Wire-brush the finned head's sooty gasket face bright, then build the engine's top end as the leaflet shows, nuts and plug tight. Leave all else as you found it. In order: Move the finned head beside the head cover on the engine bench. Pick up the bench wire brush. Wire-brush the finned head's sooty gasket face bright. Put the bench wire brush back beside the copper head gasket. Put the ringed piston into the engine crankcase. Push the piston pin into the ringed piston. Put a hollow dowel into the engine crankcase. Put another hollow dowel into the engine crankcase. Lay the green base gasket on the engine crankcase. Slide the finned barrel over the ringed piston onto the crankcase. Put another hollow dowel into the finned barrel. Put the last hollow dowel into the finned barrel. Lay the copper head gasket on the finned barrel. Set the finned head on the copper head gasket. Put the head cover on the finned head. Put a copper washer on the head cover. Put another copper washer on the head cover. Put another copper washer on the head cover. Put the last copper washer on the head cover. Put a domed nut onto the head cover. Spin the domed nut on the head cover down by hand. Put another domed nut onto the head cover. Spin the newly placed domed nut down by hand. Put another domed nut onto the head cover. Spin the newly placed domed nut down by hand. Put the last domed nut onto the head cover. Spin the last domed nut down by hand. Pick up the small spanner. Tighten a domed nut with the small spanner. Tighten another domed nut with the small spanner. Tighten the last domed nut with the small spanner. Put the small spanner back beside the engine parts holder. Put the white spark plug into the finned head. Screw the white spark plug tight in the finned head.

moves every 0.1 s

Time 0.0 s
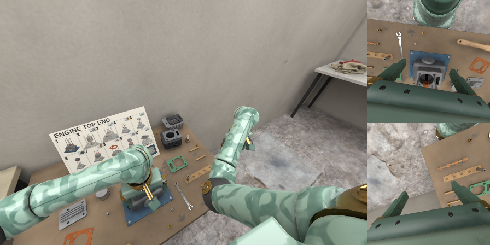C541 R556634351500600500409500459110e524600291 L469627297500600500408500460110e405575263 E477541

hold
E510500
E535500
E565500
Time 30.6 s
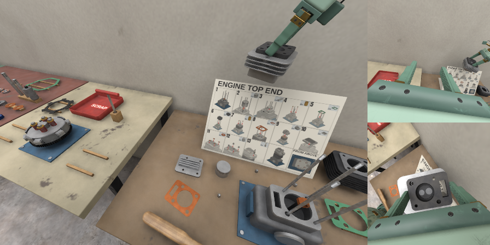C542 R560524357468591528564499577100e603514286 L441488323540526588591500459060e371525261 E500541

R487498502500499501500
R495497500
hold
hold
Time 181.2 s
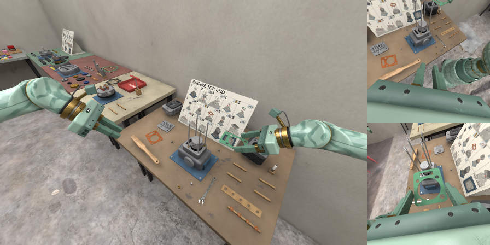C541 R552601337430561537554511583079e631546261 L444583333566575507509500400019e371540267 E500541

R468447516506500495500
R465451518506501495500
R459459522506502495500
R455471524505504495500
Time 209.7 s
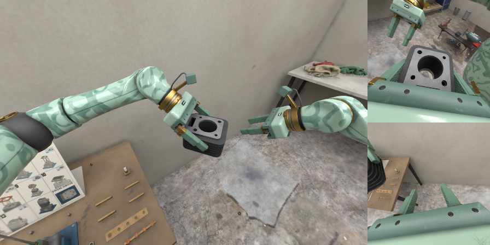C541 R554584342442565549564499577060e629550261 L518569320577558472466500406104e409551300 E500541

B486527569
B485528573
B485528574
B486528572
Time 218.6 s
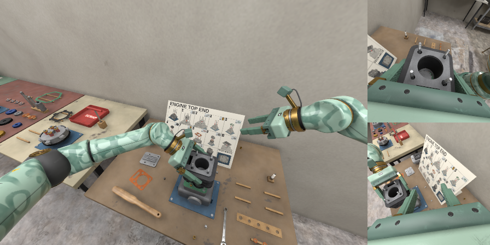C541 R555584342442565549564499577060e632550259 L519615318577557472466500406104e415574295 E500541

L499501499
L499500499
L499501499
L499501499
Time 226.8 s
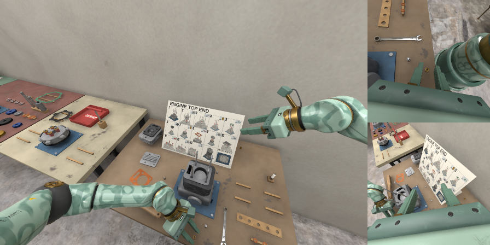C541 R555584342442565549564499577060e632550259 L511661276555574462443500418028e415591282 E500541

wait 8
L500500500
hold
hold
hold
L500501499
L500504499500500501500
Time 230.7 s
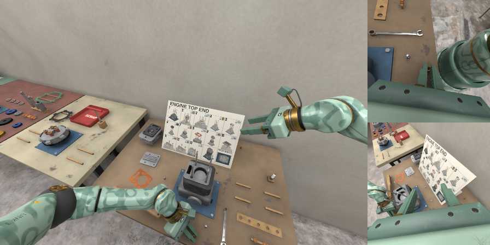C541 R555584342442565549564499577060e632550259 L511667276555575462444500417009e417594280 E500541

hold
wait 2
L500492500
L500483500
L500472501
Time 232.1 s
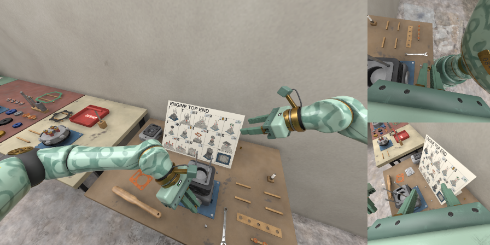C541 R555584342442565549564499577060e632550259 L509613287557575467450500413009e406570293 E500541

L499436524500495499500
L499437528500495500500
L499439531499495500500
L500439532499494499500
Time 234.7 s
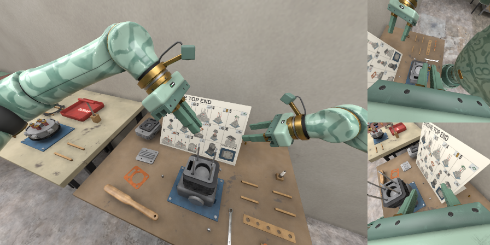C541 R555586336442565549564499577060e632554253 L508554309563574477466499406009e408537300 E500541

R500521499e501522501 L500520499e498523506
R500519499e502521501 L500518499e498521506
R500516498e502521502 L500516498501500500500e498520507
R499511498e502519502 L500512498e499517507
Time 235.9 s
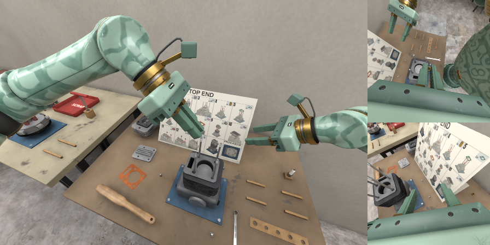C541 R555583330442566549564499577060e633554249 L508552303563574477466500406009e407537299 E500541

L499524500
L500529500
L500524499
L500514499
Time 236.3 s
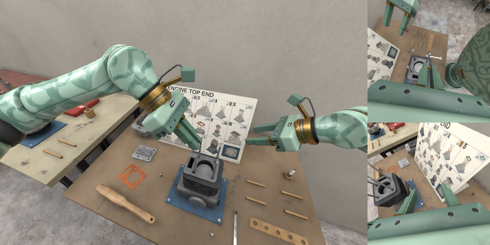C541 R555583330442566549564499577060e633554249 L508563303563574477466500406009e406543298 E500541

L499506500
hold
L500500499
hold
L500500499
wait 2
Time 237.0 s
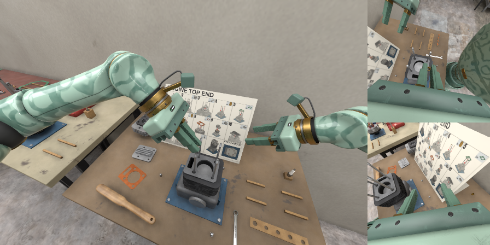C541 R555583330442566549564499577060e633554249 L508565303563574477466500406009e406544298 E500541

hold
L500500499
L500501499
L501502499
L501503499
L500503499
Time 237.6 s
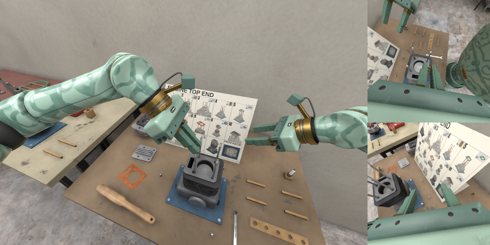C541 R555583330442566549564499577060e633554249 L508565303563574477466500406009e406544298 E500541

L500503500
L500503500
L500503499
L500503499
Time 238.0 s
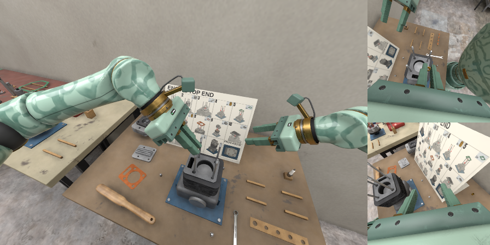C541 R555583330442566549564499577060e633554249 L508567303563574477466500406009e406545297 E500541

L500503499
L500503500
L500504500
L499504499
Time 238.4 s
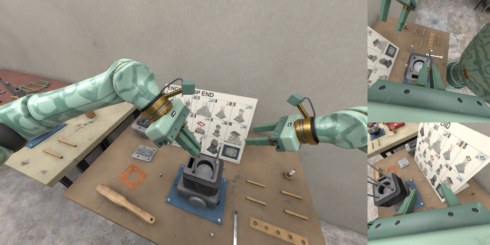C541 R555583330442566549564499577060e633554249 L508568303563574477466500406009e406546297 E500541

L499504499
L500502499
L500501500
hold
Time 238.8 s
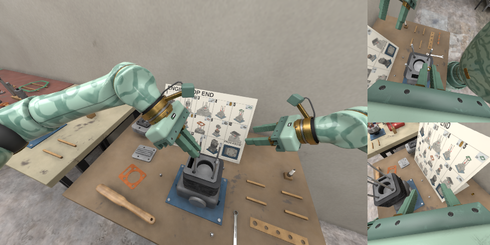C541 R555583330442566549564499577060e633554249 L508570303563574477466500406009e405546297 E500541

hold
L500507499
L500515499
L500523500
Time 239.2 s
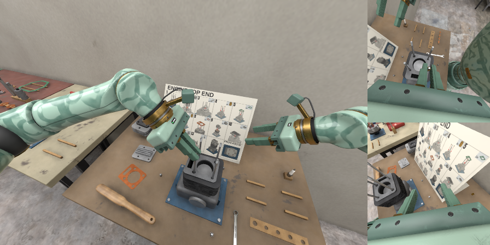C541 R555583330442566549564499577060e633554249 L508574303563574477466500406009e405548297 E500541

L500527500
L499526500
L499522500
L500518500
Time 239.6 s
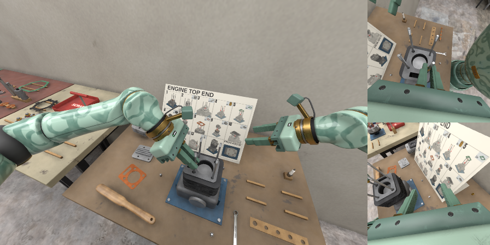C541 R555583330442566549564499577060e633554249 L508584303563574477466500406009e404554295 E500541

L500514500
L500509500
L500507500
L500504500
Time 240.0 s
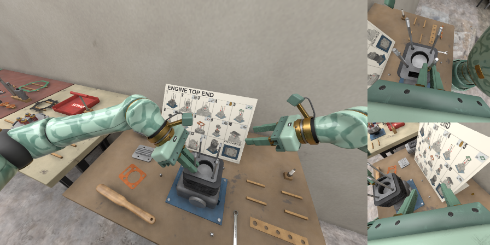C541 R555583330442566549564499577060e633554249 L508588303563574477466500406009e404556295 E500541

L500502500
L500501500
hold
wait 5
L499500500
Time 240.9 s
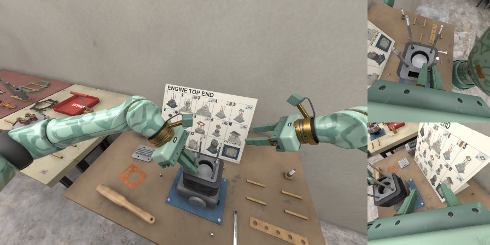C541 R555583330442566549564499577060e633554249 L508589303563574477466500406009e404557295 E500541

L499501499
L499502499
L499503499
L499503500
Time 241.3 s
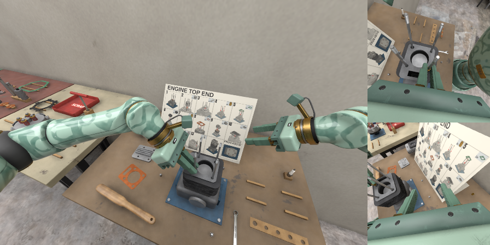C541 R555583330442566549564499577060e633554249 L508590303563574477466500406009e404557294 E500541

L499503500
L499503500
L499503500
L499503500
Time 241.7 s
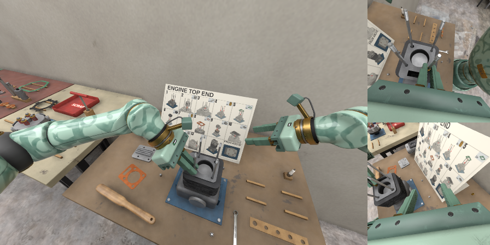C541 R555583330442565549564499577060e633554249 L508591303563574477466500406009e404558294 E500541

L499503500
L499503500
L499503500
L500500500
hold
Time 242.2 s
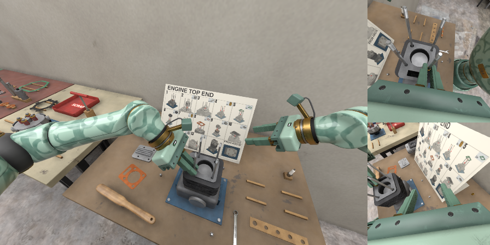C541 R555583330442565549564499577060e633554249 L508592303563574477466500406009e404558294 E500541

hold
hold
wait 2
R509503507499501500497 L499499500500500500510
R519509514499502499480
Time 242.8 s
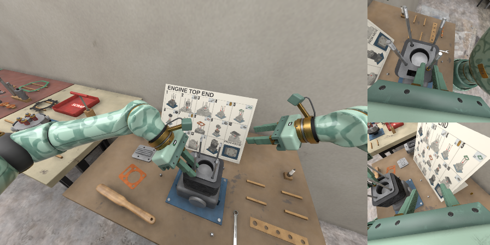C541 R557584332443566549565500576043e634554249 L508592303563574477466500406019e404558294 E500541

R528522521498502498500
R534533526498502498488 L499498499
R536539529498503498500 L494495501
R536540529498503498500 L487491504
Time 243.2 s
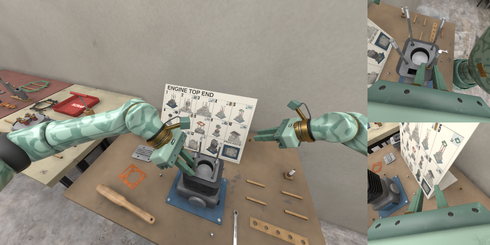C541 R571598343446569548567500574028e632558251 L506591304563574477466500406019e403558294 E500541

R535540531498503497500 L478485507
R533539533498503497500 L470481509
R528540535498504497500 L460478513
R524540537498505497500 L451477516
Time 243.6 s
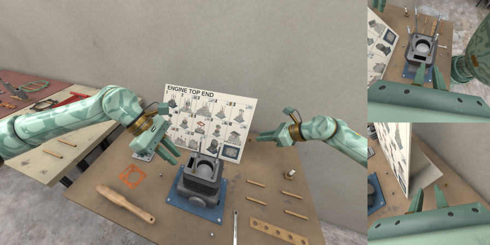C541 R584615357450572548570501572028e626566259 L492583308563574477466500406019e394553290 E500541

R516537534498505498500 L446479518500500500500
R510532530499505498500 L444480518
R505526524500505498500 L444481517
R502519518500504498500 L445480517
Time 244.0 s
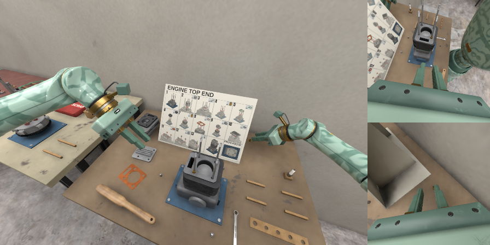C541 R587628369454574550574500567028e616573270 L469574316563574478467500406019e382546280 E500541

R500512513500503499500 L445481518500500500500
R500509509500503499500 L446481517
R500505506 L454484514
R500502503 L466488511
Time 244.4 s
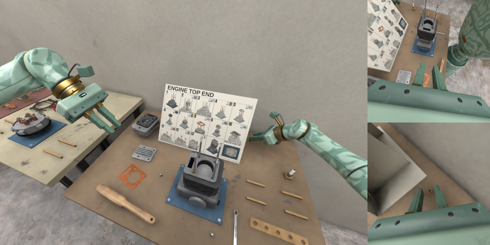C541 R588632373457574551576500565028e611575274 L448567323564574478467500406019e377541274 E500541

R500501501 L479493507
R500501501 L489497503
L496499500
hold
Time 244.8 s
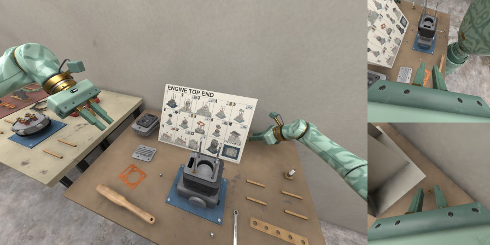C541 R587632373457574551576500565028e611575275 L444566324563574478467500406019e376540273 E500541

hold
L500500500
hold
hold
L500499499
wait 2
R500502500
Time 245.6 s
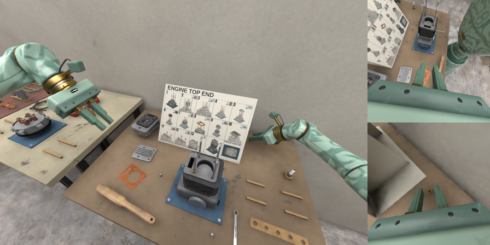C541 R587632373457574551576500565028e611575275 L444566324563574478467500406019e376539273 E500541

R499504500500501500500
R499505500
R499505500
R499505501
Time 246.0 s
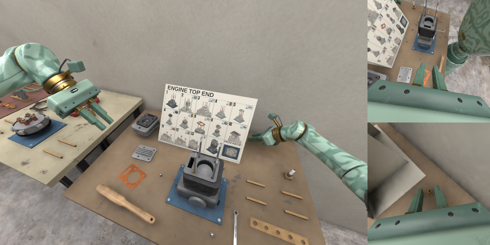C541 R587634373457574551577500564028e609576275 L444566324563574478467500406019e376539273 E500541

R499504501
R499504500
R500504500
R500504500
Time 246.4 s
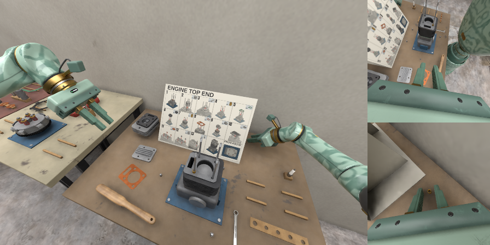C541 R587636374457574551577500564028e608577276 L444566324563574478467500406019e376539273 E500541

R500503500
R500503499
R500503499
R500503499
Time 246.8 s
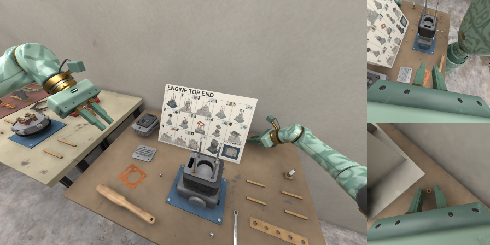C541 R587638374457574551577500564028e607577276 L444566324563574478467500406019e376539273 E500541

R500502500
R500502500
R500503500
R500500500
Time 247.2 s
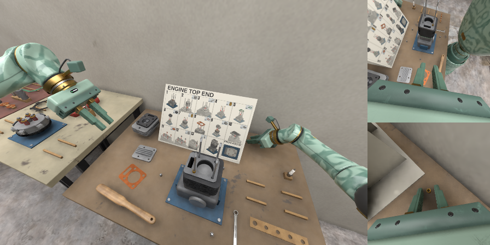C541 R587639374457574552577500564028e607578277 L444566324563574478467500406019e376540274 E500541

hold
hold
R500500500500500500500
hold
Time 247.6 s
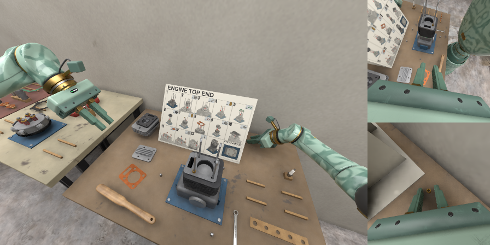C541 R587639374457574551577500564028e607577276 L444566324563574478467500406019e376540274 E500541

hold
R500498500
R500497500500500500472
hold
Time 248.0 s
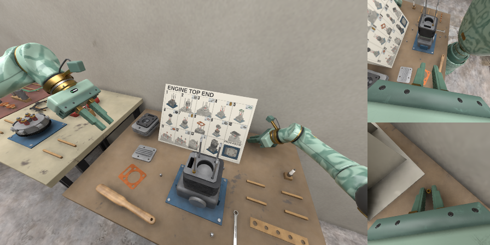C541 R587638374457574551577500564017e607577276 L444566324563574478467500406019e376539273 E500541

R500498499
hold
hold
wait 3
R500492499
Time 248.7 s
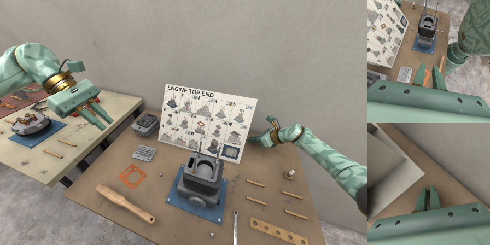C541 R587638374457574551577500564009e607577276 L444566324563574478467500406019e376539273 E500541

R500484498
R499473492500498500500
R496466482499495500500
R491460468499491499500
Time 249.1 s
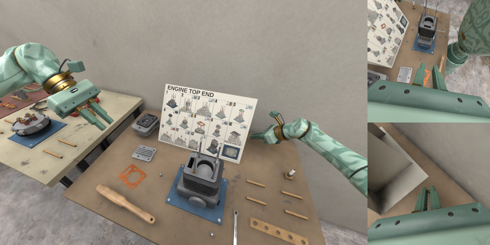C541 R586630372456575550576500566009e614573272 L444566324563574478467500406019e376539273 E500541

R485458456499488499500
R479458451499486499500
R473458451498485499500
R467460455498484499500
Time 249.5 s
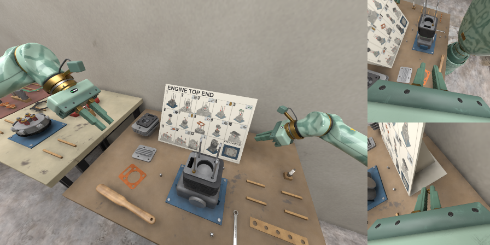C541 R580613354451576542564499577009e626564261 L444566324563574478467500406019e376540274 E500541

R461460458498484499500
R456461461499485500500
R454461465499486500500
R452462467499486501500
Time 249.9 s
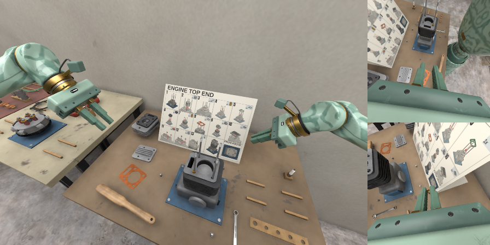C541 R561594336444578528544500590009e629557259 L444566324563574478467500406019e376540274 E500541

R450463469500485501500
R449463469500485502500
R451463469500486502500
R456466472500488502500
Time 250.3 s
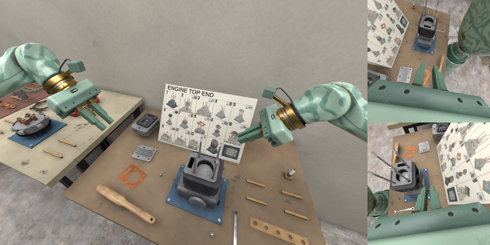C541 R541579323438577516525500597009e626556266 L444566324563574478467500406019e376539273 E500541

R462471475500490502500
R471477480500492502500
R478481484501493502500
R484486489501495502500
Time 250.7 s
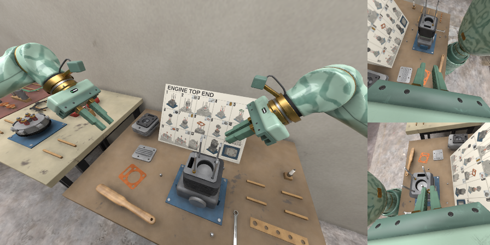C541 R528569314435575509513500599009e621555274 L444566324563574478467500406019e376539273 E500541

R488490492500496502500
R492494494
R496496496
R498498498
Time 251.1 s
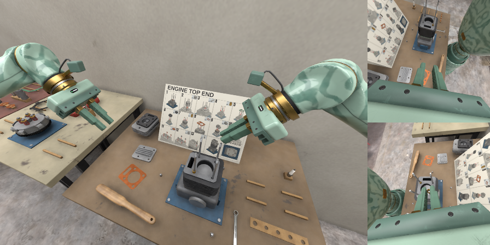C541 R524566312433574506509500600009e619555277 L444566324563574478467500406019e376539273 E500541

R499499499
hold
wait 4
R500500499
R499501498
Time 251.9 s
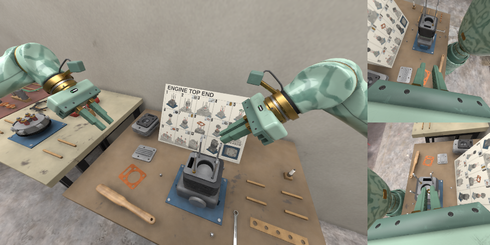C541 R524566312433574506510500600009e619555277 L444566324563574478467500406019e376539273 E500541

R499502498
R499503499500499500500
R500504499
R500504499
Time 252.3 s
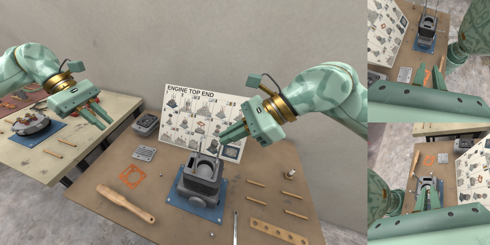C541 R524568312433574505509500600009e618555277 L444566324563574478467500406019e376539273 E500541

R500503499
R500503500
R500503500
R500503500
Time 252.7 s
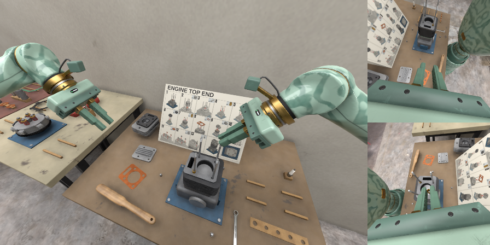C541 R524569312433574506509500600009e619556276 L444566324563574478467500406019e376539273 E500541

R500503499
R500503499
R500502499
hold
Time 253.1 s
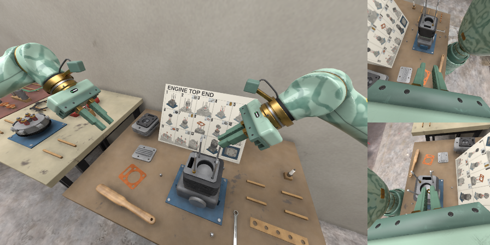C541 R524571312433574506509500600009e619557276 L444566324563574478467500406019e376539273 E500541

hold
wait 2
R500507499
R500515499
R500523499
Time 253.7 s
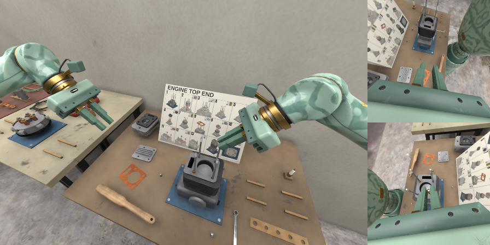C541 R524574312433574505509501600009e619558275 L444566324563574478467500406019e376539273 E500541

R500527500
R500526500
R501522500
R501517499
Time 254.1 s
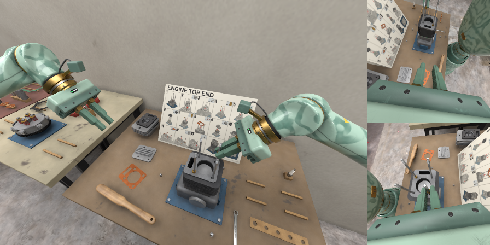C541 R524583312433574505509501600009e620562272 L444566324563574478467500406019e376539273 E500541

R500513499
R500509500
R500507500
R500504500
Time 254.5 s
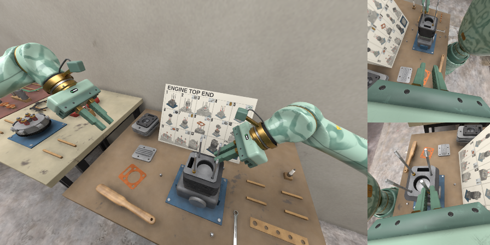C541 R524589312433574505509500600009e620564271 L444566324563574478467500406019e376539273 E500541

R501502500
R500501500
hold
hold
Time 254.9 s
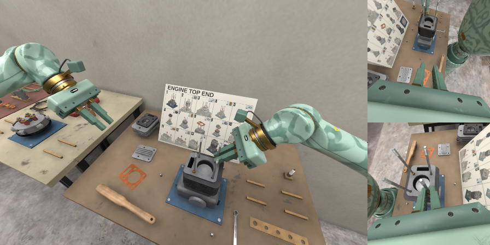C541 R524590312433574505509501600009e620565271 L444566324563574478467500406019e376539273 E500541

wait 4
R501500499
R501501499501501500500
R501502499
R500503499
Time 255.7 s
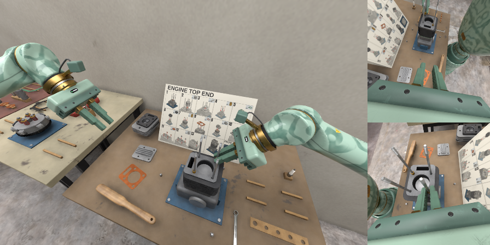C541 R524590312433574507510500600009e620565270 L444566324563574478467500406019e376540273 E500541

R500503499
R500503499
R500503499
R500503499
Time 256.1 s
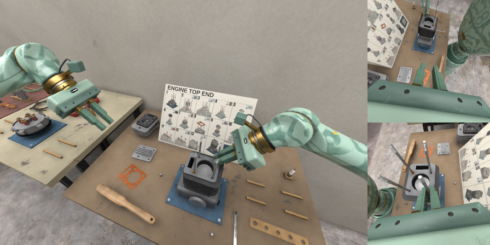C541 R524592311433574507510500600009e620565270 L444566324563574478467500406019e376539273 E500541

R501503500
R501503500
R500503499
R500500499
